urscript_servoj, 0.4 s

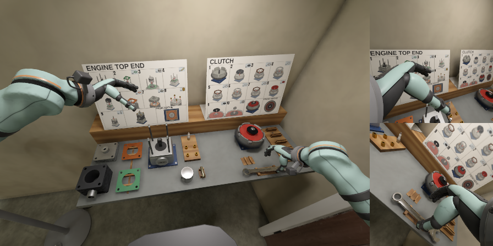R joints -17 52 15 129 70 -84 43, 335 -407 938, -3 0 -100, 100 -1 -3, 60, tips 13 3 104, 20 76 105, 5 76 105. L joints 58 65 -36 123 80 -61 108, 479 88 1195, 6 -78 -62, -100 -4 -5, 81, tips 13 10 103, 18 -89 104, 3 -89 105. Torso joints 316. Base. Camera 104 -12 1447, 69 -11 -71, -14 -99 1
servoj([-0.2966, 0.9109, 0.2566, 2.2457, 1.2294, -1.4694, 0.7526]) # right
rq_move(65) # right
set_thumb([0.013, 0.003, 0.104]) # right
set_index([0.020, 0.076, 0.105]) # right
set_middle([0.005, 0.076, 0.105]) # right
servoj([1.0046, 1.1275, -0.6225, 2.1510, 1.3985, -1.0622, 1.8824]) # left
rq_move(0) # left
set_thumb([0.013, 0.010, 0.103]) # left
set_index([0.018, -0.089, 0.104]) # left
set_middle([0.003, -0.089, 0.105]) # left
set_torso([0.316])
set_base([0.000, 0.000, 0.0000])

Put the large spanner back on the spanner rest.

servoj([-0.2977, 0.9183, 0.2610, 2.2551, 1.2410, -1.4772, 0.7648]) # right
rq_move(64) # right
set_base([0.000, 0.000, 0.0001])
